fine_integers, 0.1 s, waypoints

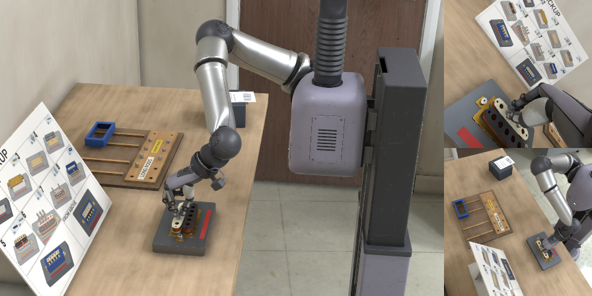R 366 158 916, 3 -2 -100, 100 -1 3, 1, tips 13 31 105, 20 43 106, 5 47 105, -9 35 50. Base. Camera 120 1548 1809, 9 -88 -46, -99 -11 1
36553,15793,91609,22113,21826,193,109,1275,3130,10465,1996,4336,10588,546,4662,10540,-885,3514,5023,0,0,0

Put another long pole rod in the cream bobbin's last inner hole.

36597,15779,90966,22123,21830,200,0,1334,3654,10339,1956,4316,10479,530,4362,10323,-885,3516,5060,-36,21,-1
